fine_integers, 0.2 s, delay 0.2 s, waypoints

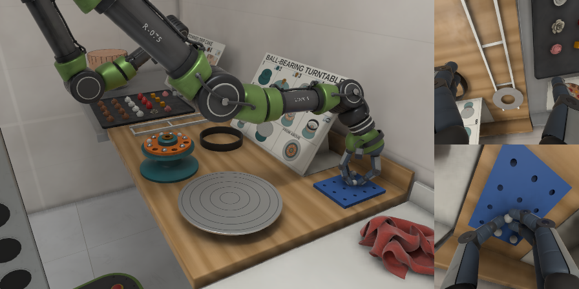R 693 -417 27, 0 0 -100, -50 87 0, 5, tips 0 -11 145, 12 12 147, -12 9 146. L 533 281 131, 0 -1 -100, 42 91 -1, 126, tips 0 86 139, 12 -85 140, -12 -85 140. Base. Camera -58 -837 522, 51 73 -45, 82 -57 0
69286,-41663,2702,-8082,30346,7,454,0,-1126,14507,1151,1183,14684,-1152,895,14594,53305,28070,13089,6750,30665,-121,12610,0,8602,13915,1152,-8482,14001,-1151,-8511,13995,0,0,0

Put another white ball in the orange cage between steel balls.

66825,-39946,5702,-8168,30312,15,0,0,-443,14262,1152,410,14363,-1151,547,14488,53309,28111,13069,6750,30669,-121,12610,0,8629,13899,1151,-8538,14007,-1152,-8485,14056,46,-29,6
